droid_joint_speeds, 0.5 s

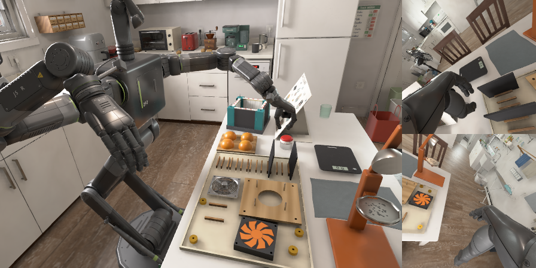R joints 89 108 -50 129 90 -91 41, 276 -457 1159, 0 0 -100, 94 -35 0, 96, tips 15 -12 123, 21 106 124, 4 106 125, -13 107 122, -28 104 102. L joints 93 35 -99 86 54 -70 76, 607 185 949, 0 2 -100, -97 -26 -1, 19, tips 14 -29 125, 24 -64 125, 6 -64 126, -10 -40 66, -22 -39 59. Torso joints 307. Base. Camera 600 -840 1452, -31 83 -47, 95 32 -6

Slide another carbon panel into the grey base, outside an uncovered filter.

[0.00, 0.00, 0.00, 0.01, 0.00, 0.00, 0.01, 0.00, 0.000, 0.000, 0.000, 0.000, 0.000, 0.000, 0.000, 0.000, 0.000, 0.000, 0.000, 0.000, 0.000, 0.000, 0.000, -0.13, -0.35, 0.00, -0.53, 0.10, 0.34, -0.40, 0.80, 0.000, 0.000, 0.000, 0.000, 0.000, 0.000, 0.000, 0.000, 0.000, 0.000, 0.000, 0.000, 0.000, 0.000, 0.000, 0.001, 0.000, 0.000, 0.000]
